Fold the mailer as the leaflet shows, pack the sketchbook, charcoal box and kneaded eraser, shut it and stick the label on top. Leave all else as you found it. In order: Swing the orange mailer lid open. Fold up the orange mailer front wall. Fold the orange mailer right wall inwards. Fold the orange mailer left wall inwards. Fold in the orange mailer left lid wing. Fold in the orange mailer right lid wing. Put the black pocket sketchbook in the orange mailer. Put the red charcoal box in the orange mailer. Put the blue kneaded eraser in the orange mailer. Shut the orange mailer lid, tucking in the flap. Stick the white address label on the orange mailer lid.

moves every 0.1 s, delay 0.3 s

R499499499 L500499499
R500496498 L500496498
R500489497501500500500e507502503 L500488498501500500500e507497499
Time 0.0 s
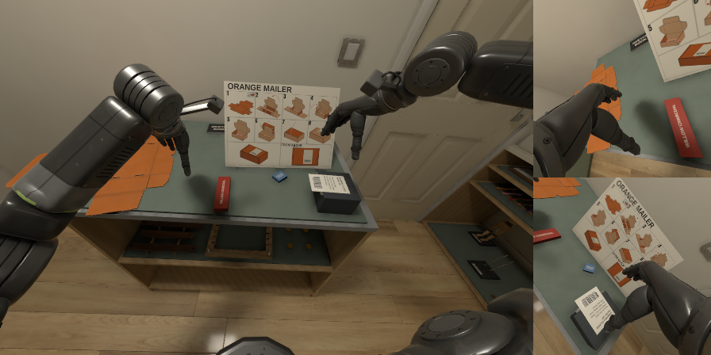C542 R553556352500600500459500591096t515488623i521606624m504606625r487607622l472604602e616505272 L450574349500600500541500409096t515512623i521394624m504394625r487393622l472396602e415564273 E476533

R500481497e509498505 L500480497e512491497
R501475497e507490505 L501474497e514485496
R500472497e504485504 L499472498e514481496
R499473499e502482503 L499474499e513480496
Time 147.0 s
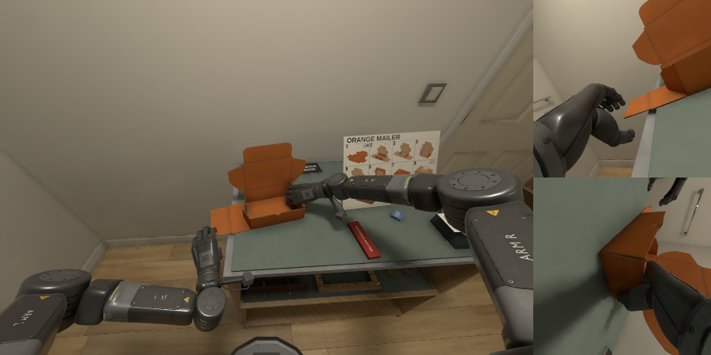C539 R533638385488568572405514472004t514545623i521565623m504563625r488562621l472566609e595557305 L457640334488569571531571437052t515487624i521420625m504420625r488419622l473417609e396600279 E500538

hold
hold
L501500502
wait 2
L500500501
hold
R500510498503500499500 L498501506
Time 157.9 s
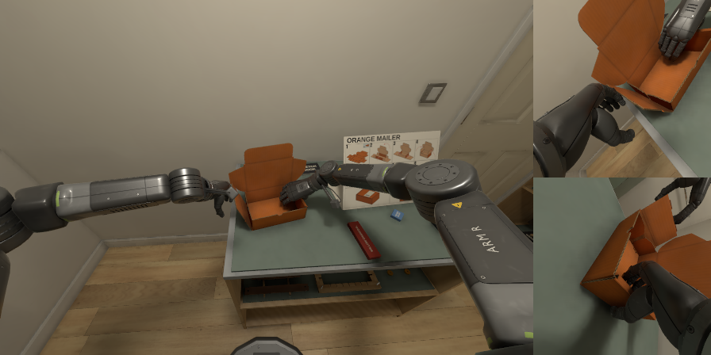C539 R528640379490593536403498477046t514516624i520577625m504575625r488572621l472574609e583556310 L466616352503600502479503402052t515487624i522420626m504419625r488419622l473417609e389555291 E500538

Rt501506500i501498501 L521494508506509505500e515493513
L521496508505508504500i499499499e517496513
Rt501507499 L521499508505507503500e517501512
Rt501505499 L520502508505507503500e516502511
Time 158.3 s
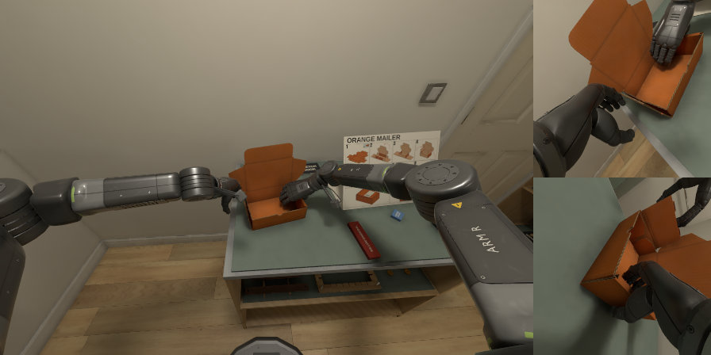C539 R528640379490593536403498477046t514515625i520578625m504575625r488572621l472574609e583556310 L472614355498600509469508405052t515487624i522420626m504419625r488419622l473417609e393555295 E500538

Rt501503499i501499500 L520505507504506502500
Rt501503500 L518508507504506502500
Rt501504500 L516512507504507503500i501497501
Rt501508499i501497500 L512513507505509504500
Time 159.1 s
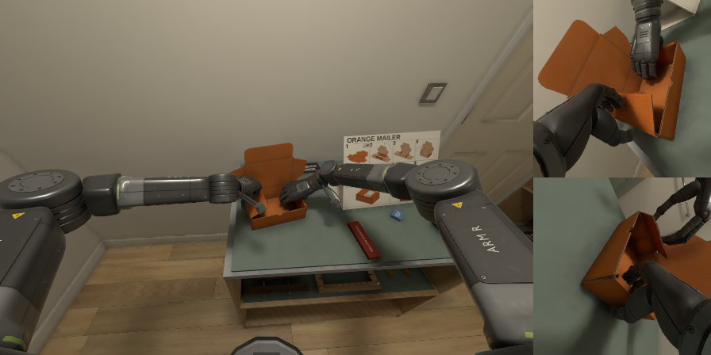C539 R528640379490593536403498477046t514516624i520577625m504575625r488572621l472574609e583556310 L487619362492597524447516417052t515487624i520421625m504419625r488419622l473417609e405557303 E500538

Rt501506500i501498501 L498509506506516508500i501498500e501494501
Rt501505500m500501500 L498509505506516508500i501499500
Rt501504500 L497509505505516509500
Rt501503500i501499500 L497509505506515510500
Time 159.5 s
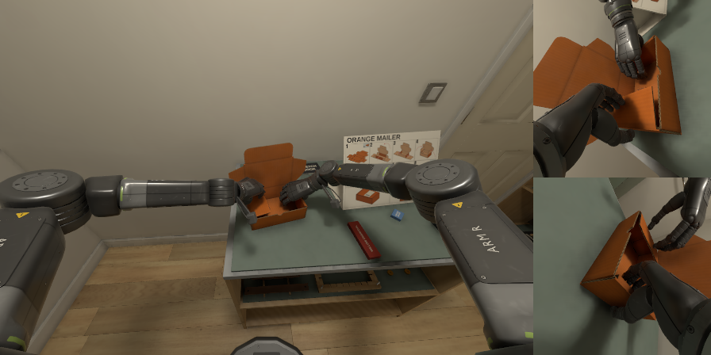C539 R528640379490593536403498477045t514516624i520578625m504574625r488572621l472574609e583556310 L487624366489593536425516436053t515487624i521418626m504419625r488419622l473417609e406556304 E500538

Rt501503500 L496509505506515510500i500501500
Rt501503500 L496509504506515510500i499501499
Rt501505499 L496508504506513510500i499502499
Rt501506499i501498500 L497506502503508507500
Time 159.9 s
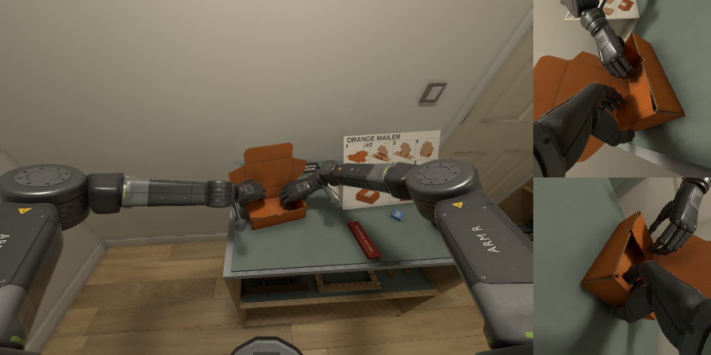C539 R528640379489593536403498477046t514515625i520577625m504575625r488572621l472574609e583556310 L486628368486587547410508457053t515487624i522417626m504419625r488419622l473417609e407554304 E500538

L497502501501503503500i500502500
Rt501507500m500499500 L498500500i500503500
Ri501497501
L499500500500500500500t500498500i500501500m500503500r500502500l500503500
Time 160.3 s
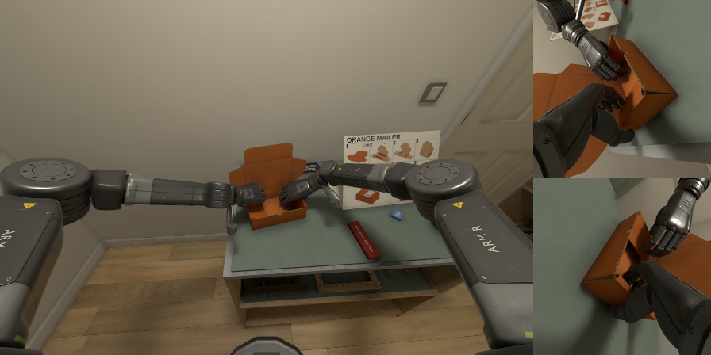C539 R528640379490593536403498477046t514516624i520578625m504575625r488572621l472574609e583556310 L485630369484583554405501470053t515487624i521418625m504419625r488419622l473417609e408552305 E500538

Rt501506499 L499502501502506501500t500495500m500505500r500505500l500505500
Rt501504499i501498500m500501500 L498505501505512503500m500505500r500505500l500505500
Rt501503500 L498505501505510503500t500496500i500500501m500505500r500505500l500505500
Rt501503500i501499500 L498506500505504502500t500496500m500505500r500505500l500505500
Rt501505500 L498506500505501501500t500496500m500505500r500505500l500505500
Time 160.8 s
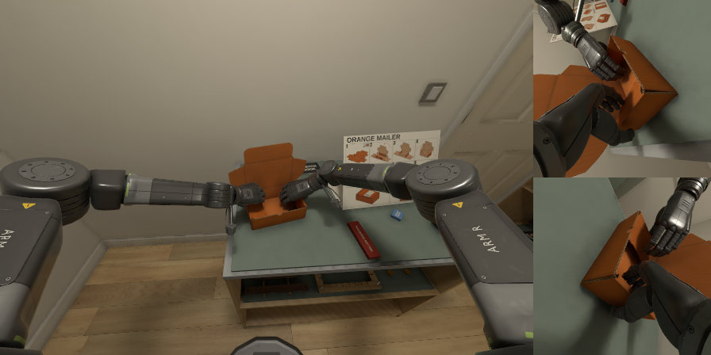C539 R528640379489593536403498477045t514516624i520578625m504574625r488572621l472574609e583556310 L484630370486581557403501475048t515484624i521418625m504423625r488422622l473421609e408552305 E500538

Rt501507499i501498500m500499500 L498507499504500501500t500496500i501500500m500505500r500505500l500505500
Ri501497500 L498506500503500501500t500496500m500500499r500505500l500505500
L498506501503500501500t500496500m500499500r500505500l500505500
Rt501505500 L497507501503499500500t500496500r500505500l500505500
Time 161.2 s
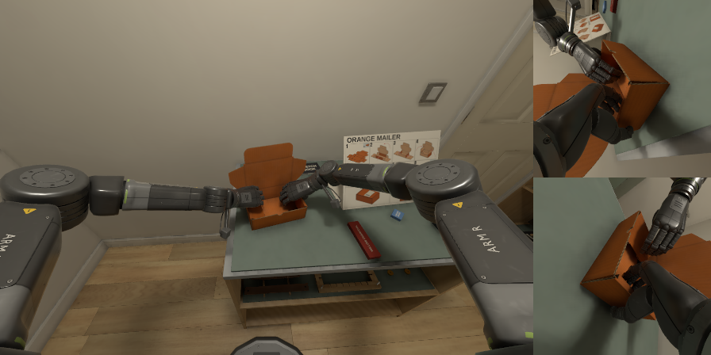C539 R528640379490593536403498477046t514516624i520578625m504575625r488572621l472574609e583556310 L484632370488576563402500482041t515479624i520417626m504428626r488428622l473427609e406557304 E500538

Ri501498501m500501500 L498506500502499500500t500496500r500505500l500505500
Rt501504500 L497505500502500501500t500496500r500505500l500505500
L497504500502500501500t499496500r500505500l500505500
L496503499t499496500r500505500l500505500
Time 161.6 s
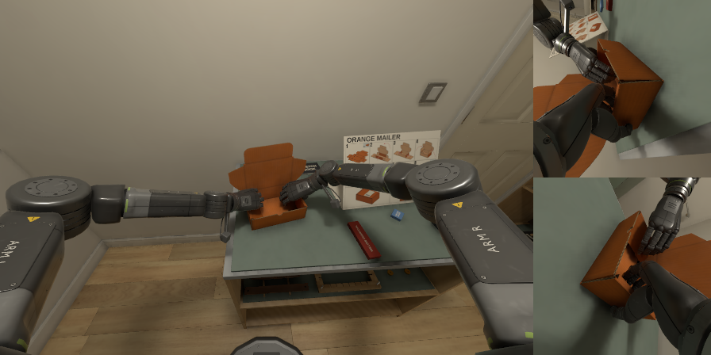C539 R528640379490593536403498477045t514516624i520578625m504574625r488572621l472574609e583556310 L483635371487574567402500481038t516475624i521416626m504427626r488435622l473433609e404562303 E500538

L496502499t500496500r500500499l500505500
Lt501489497i500506500m500504499r500489499l500486500
L497501500t503476490i499514498m500508497r500490499
Rt501504500 Lt504466483i499521497m501513496
